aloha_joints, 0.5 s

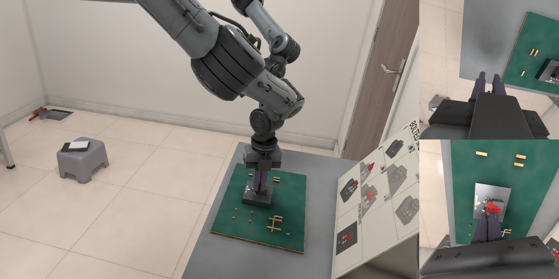R joints 52 14 -100 75 -60 -31 -141, 371 -50 70, 0 0 -100, 96 28 0, 6. L joints 46 41 -85 96 -66 -34 136, 361 202 122, 0 0 -100, 0 -100 0, 20. Torso joints 654. Base. Camera 380 -804 629, -18 85 -49, 97 22 3
[0.804, 0.718, -1.482, 1.678, -1.155, -0.598, 2.375, 0.21, 0.903, 0.247, -1.741, 1.303, -1.048, -0.532, -2.453, 0.07, 0.654, 0.000, 0.000, 0.000]

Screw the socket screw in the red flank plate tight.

[0.804, 0.719, -1.482, 1.679, -1.155, -0.598, 2.375, 0.21, 0.805, 0.267, -1.586, 1.303, -1.104, -0.638, -1.993, 0.00, 0.654, 0.000, 0.000, 0.000]
